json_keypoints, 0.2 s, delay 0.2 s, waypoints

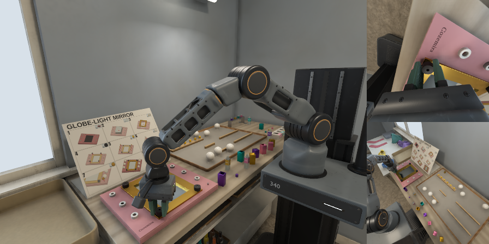R 559 -244 48, 1 0 -100, 59 -81 0, 24. Base. Camera 847 174 450, -67 -70 -25, -72 70 -3
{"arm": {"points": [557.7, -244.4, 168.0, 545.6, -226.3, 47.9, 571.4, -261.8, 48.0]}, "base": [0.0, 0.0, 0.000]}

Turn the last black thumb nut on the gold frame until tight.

{"arm": {"points": [558.2, -244.6, 167.9, 563.0, -226.2, 48.0, 554.1, -261.9, 47.8]}, "base": [0.0, 0.0, -0.001]}
